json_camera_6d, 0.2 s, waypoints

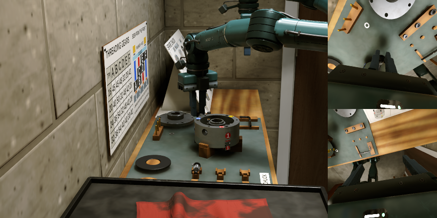R 283 -205 1520, 3 96 29, 17 -29 94, 110. L 103 7 1362, 3 96 29, 93 -13 35, 17. Base. Camera 505, -3 -95 -30
{"right": {"position": [0.283, -0.205, 1.520], "rotation": [-0.985, -0.019, 0.171, 0.169, -0.293, 0.941], "gripper": 0.110}, "left": {"position": [0.103, 0.007, 1.362], "rotation": [-0.375, -0.260, 0.890, 0.927, -0.134, 0.351], "gripper": 0.017}, "base": [0.000, 0.000, 0.000]}

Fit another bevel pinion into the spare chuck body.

{"right": {"position": [0.283, -0.205, 1.520], "rotation": [-0.985, -0.020, 0.171, 0.169, -0.293, 0.941], "gripper": 0.110}, "left": {"position": [0.104, 0.008, 1.360], "rotation": [-0.375, -0.260, 0.890, 0.927, -0.134, 0.351], "gripper": 0.011}, "base": [0.000, 0.000, 0.000]}
